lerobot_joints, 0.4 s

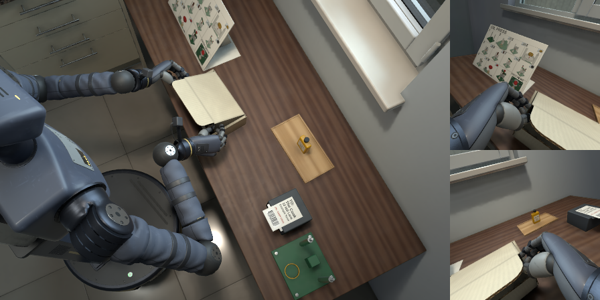R joints 25 34 -66 123 -23 -89 142, 491 -103 799, 64 42 -64, 56 -83 1, 5, tips 14 38 126, 22 63 127, 4 53 124, -13 59 121, -28 52 109. L joints 9 29 -36 119 -6 -58 103, 525 94 799, 44 -63 -64, -82 -57 -1, 5, tips 14 -35 125, 21 -59 127, 5 -52 124, -13 -55 121, -28 -51 109. Torso joints 629. Camera 196 -475 1976, 21 24 -95, 75 -66 0
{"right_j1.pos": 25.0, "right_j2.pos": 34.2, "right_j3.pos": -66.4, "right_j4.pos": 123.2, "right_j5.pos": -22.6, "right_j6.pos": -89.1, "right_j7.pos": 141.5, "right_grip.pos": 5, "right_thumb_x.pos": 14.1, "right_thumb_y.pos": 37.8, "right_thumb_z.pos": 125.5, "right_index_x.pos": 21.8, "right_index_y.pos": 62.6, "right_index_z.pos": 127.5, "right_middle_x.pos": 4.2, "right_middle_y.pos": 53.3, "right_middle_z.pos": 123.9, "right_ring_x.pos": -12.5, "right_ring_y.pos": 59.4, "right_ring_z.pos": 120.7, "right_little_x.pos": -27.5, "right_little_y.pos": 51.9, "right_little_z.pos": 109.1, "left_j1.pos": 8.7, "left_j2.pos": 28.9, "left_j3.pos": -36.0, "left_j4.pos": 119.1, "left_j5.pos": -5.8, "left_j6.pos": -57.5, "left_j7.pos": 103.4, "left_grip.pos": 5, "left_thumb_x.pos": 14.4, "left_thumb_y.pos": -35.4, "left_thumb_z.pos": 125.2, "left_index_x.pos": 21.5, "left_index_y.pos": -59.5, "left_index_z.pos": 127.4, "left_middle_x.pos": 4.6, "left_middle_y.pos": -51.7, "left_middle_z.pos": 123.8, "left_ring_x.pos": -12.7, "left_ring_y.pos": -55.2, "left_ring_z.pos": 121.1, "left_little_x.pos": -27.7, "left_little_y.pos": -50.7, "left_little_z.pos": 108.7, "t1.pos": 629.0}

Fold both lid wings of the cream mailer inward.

{"right_j1.pos": 25.4, "right_j2.pos": 34.1, "right_j3.pos": -66.3, "right_j4.pos": 123.4, "right_j5.pos": -21.2, "right_j6.pos": -88.4, "right_j7.pos": 140.6, "right_grip.pos": 15, "right_thumb_x.pos": 14.4, "right_thumb_y.pos": 32.5, "right_thumb_z.pos": 125.1, "right_index_x.pos": 22.3, "right_index_y.pos": 67.8, "right_index_z.pos": 126.8, "right_middle_x.pos": 4.2, "right_middle_y.pos": 58.2, "right_middle_z.pos": 123.8, "right_ring_x.pos": -12.5, "right_ring_y.pos": 64.5, "right_ring_z.pos": 120.7, "right_little_x.pos": -27.5, "right_little_y.pos": 57.1, "right_little_z.pos": 109.1, "left_j1.pos": 9.7, "left_j2.pos": 29.0, "left_j3.pos": -36.6, "left_j4.pos": 119.1, "left_j5.pos": -4.0, "left_j6.pos": -57.9, "left_j7.pos": 102.3, "left_grip.pos": 14, "left_thumb_x.pos": 14.6, "left_thumb_y.pos": -30.7, "left_thumb_z.pos": 124.3, "left_index_x.pos": 21.5, "left_index_y.pos": -64.2, "left_index_z.pos": 126.5, "left_middle_x.pos": 4.6, "left_middle_y.pos": -56.7, "left_middle_z.pos": 123.7, "left_ring_x.pos": -12.7, "left_ring_y.pos": -60.7, "left_ring_z.pos": 121.1, "left_little_x.pos": -27.6, "left_little_y.pos": -55.7, "left_little_z.pos": 108.7, "t1.pos": 628.8}
